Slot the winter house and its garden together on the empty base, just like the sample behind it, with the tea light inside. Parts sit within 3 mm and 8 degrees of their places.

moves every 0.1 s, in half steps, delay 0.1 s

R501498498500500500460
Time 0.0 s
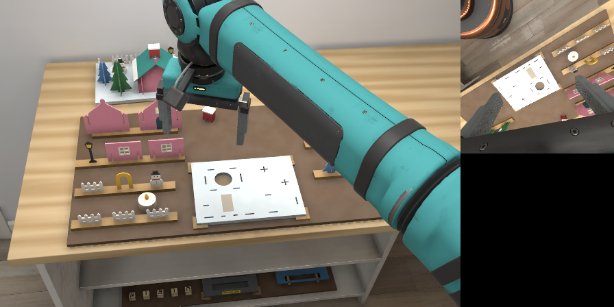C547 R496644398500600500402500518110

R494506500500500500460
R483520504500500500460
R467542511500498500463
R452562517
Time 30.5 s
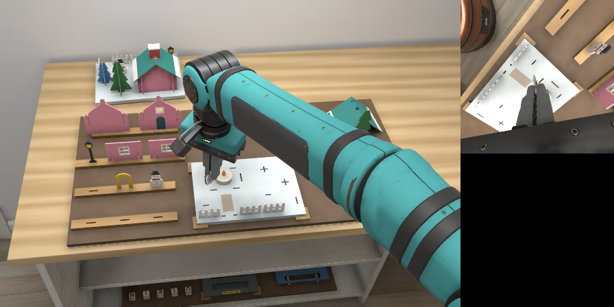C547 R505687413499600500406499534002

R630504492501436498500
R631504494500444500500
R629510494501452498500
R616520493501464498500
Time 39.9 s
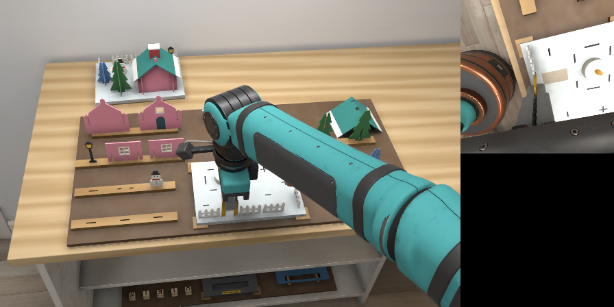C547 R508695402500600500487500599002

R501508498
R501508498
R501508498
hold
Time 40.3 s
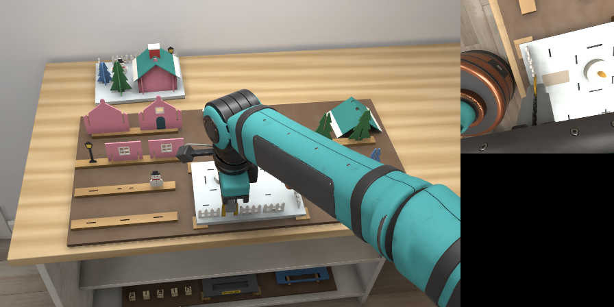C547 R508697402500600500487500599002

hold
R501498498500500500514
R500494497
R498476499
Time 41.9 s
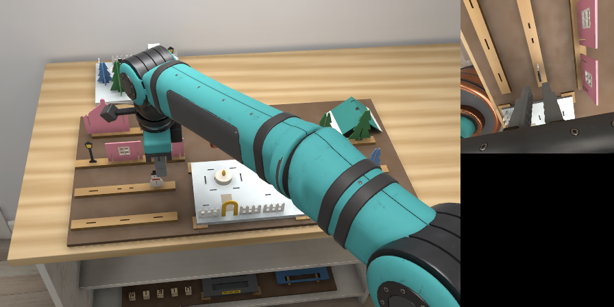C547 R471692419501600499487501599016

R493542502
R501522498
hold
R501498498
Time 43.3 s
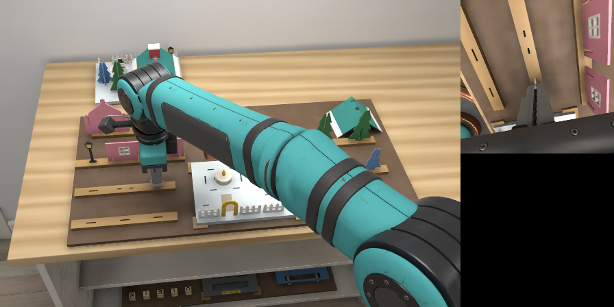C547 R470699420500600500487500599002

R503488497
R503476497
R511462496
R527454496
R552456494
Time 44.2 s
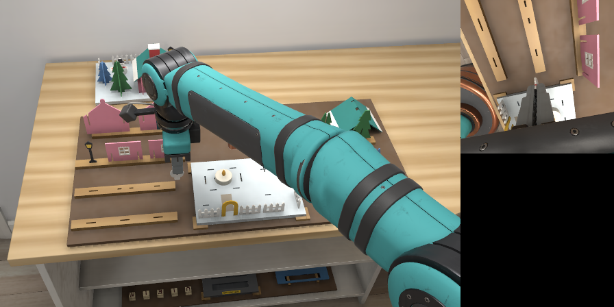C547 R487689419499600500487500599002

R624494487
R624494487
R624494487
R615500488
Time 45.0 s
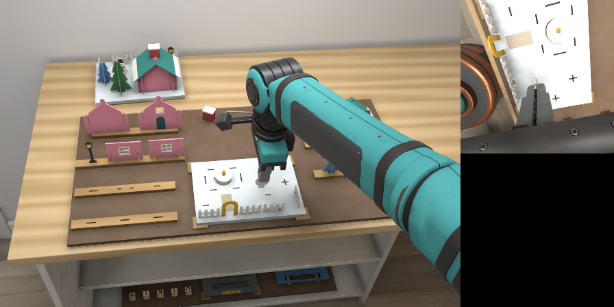C547 R527691415499600500487500599002

R507516498
hold
hold
hold
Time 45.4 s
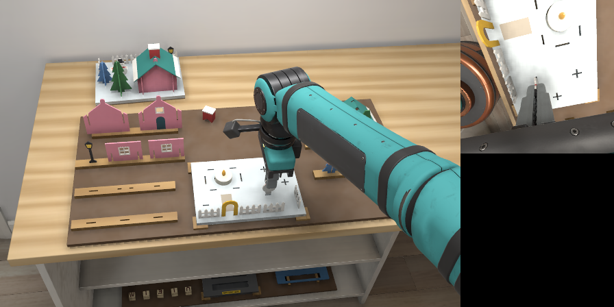C547 R528695415500600500487500599002

R501498498
R501502498
R501506498
R503510497
R503512497
R501512498
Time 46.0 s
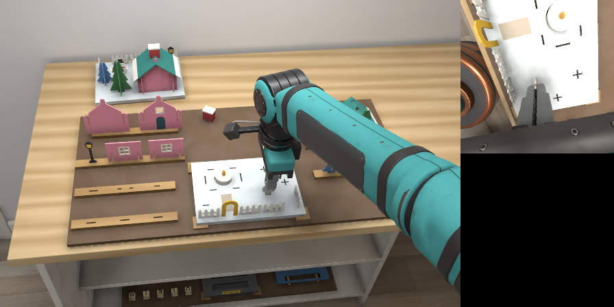C547 R528696415500600500487500599002

R501508498
hold
hold
R501498498500500500514
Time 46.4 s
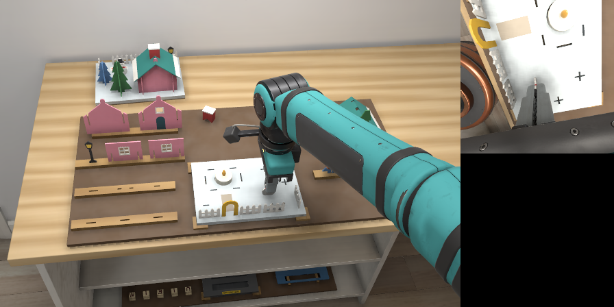C547 R528698415499600500487500599002

R501492498
R500476497
R496454499
R480436502
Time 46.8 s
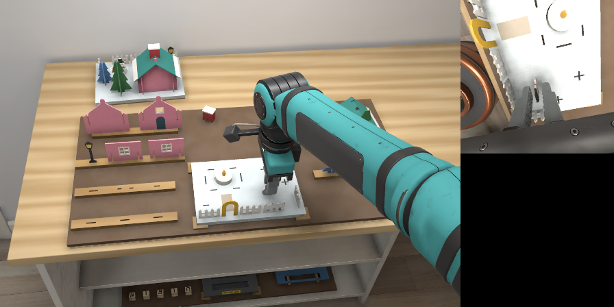C547 R528696415500600500487500599016

R461430506
R432438513
R408454519
R391474523
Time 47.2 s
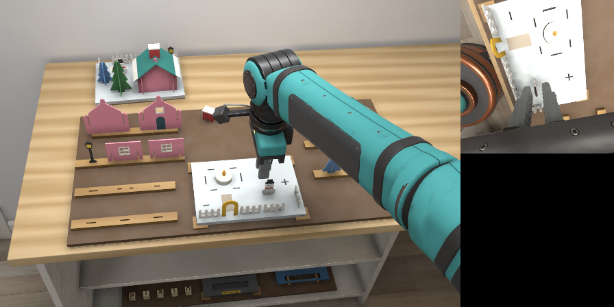C547 R519684417500600500487500599016

R386488523
R383494524
R383496524
R383498524
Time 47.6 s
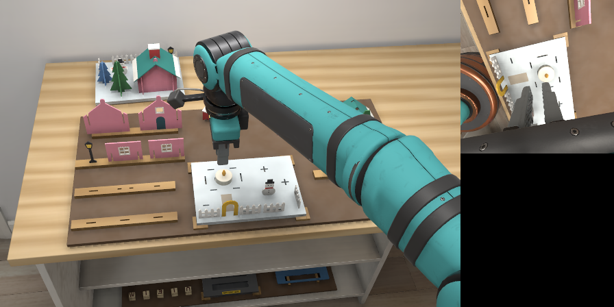C547 R498682422500600500487500599016

R386500523
R383500524
R383498524
R383498524
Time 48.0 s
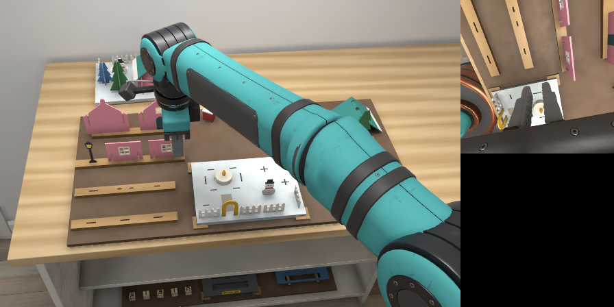C547 R476682427500600500487500599016

R386498523
R384498522
R384500525
R390512522
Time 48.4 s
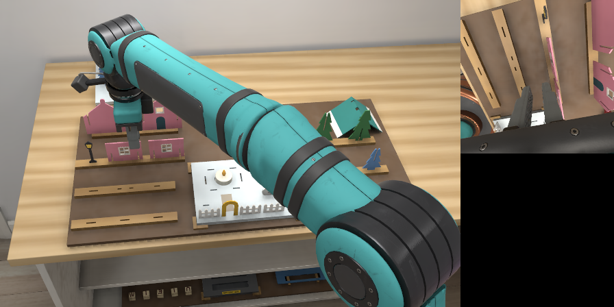C547 R454682431500600500487500599016

R401524521
R425540515
R451550508
R476550503
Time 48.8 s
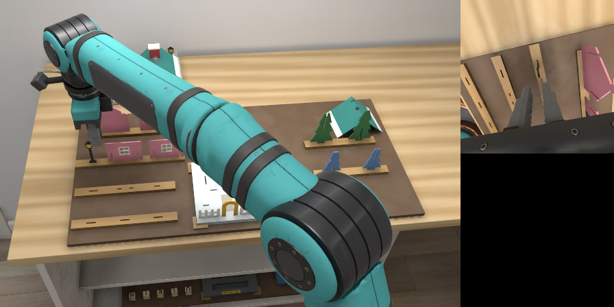C547 R436688435500600500487500599016

R493538499
R501520498
R501506498
hold
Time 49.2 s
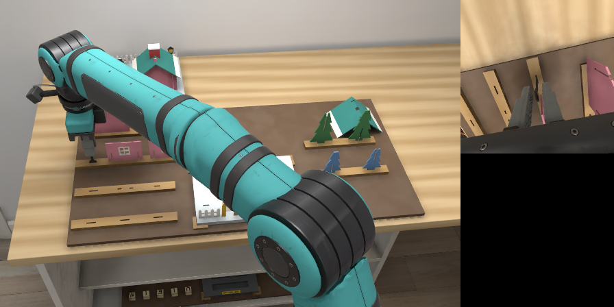C547 R434695435500600500487500599016

hold
hold
R503496497500500500484
hold
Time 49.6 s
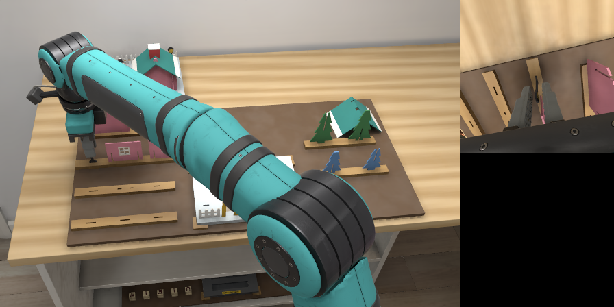C547 R434695435500600500487500599011

hold
hold
R501494498
R501482498
R504468495
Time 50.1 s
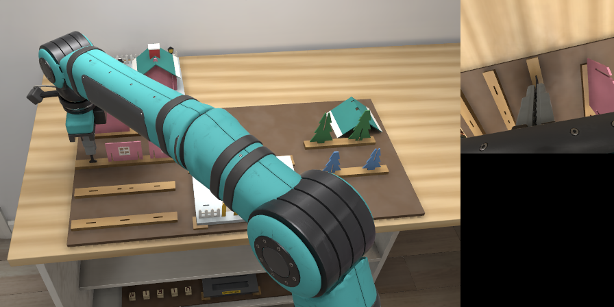C547 R434694435500600500487500599002

R516456490
R533454483
R561464471
R586476460
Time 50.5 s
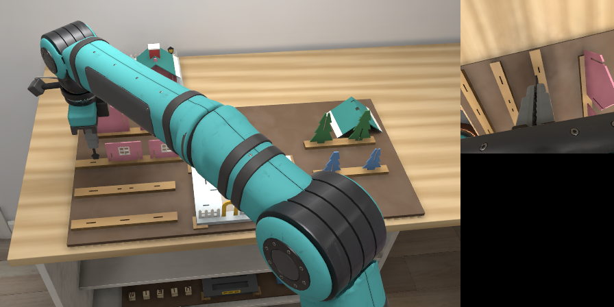C547 R440687433500600500487500599002

R604486452
R609490449
R612494448
R611494447
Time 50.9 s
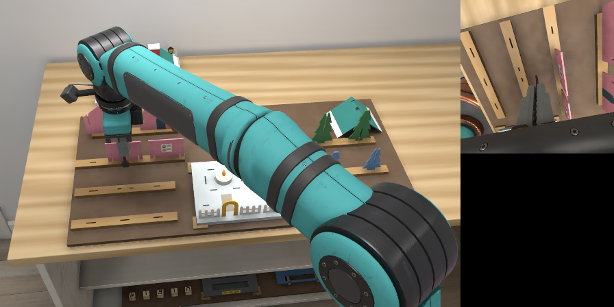C547 R459686424499600500487500599002

R612494448
R612494448
R612494448
R608496450
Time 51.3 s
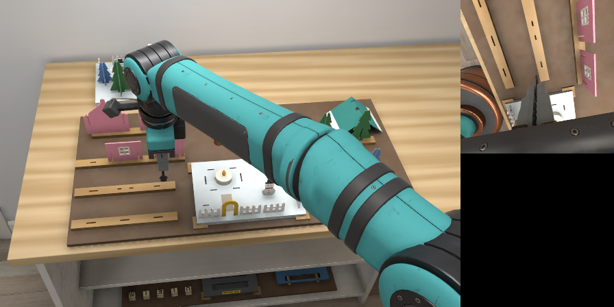C547 R480685415499600500487500599002

R597504454
R579516462
R552526476
R529530485
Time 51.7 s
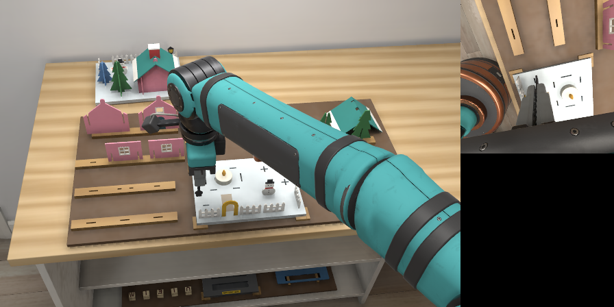C547 R495688408499600500487500599002

R511520493
hold
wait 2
R503500497
hold
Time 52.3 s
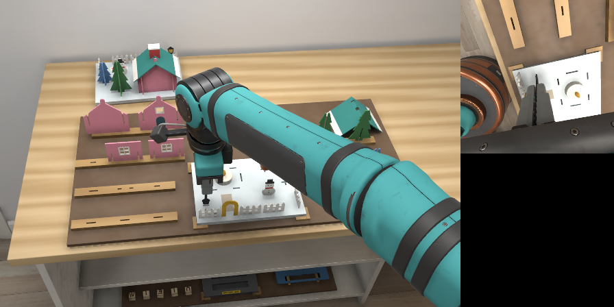C547 R496691408500600500487500599002

R503504497
R501506498
R501508498
R501508498
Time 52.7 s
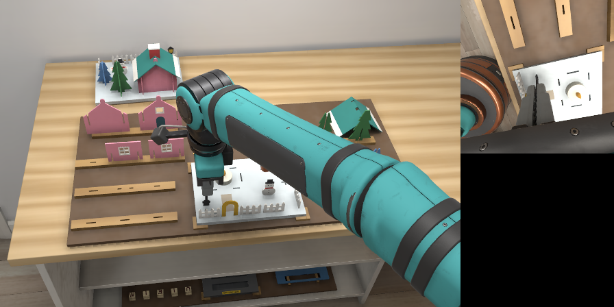C547 R497692407500600500487500599002

R501508498
R501506498
R501504498
hold
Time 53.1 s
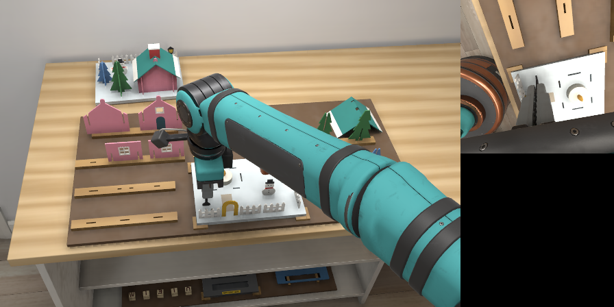C547 R497694408500600500487500599002

hold
R501498498500500500518
R503492497
R504474498
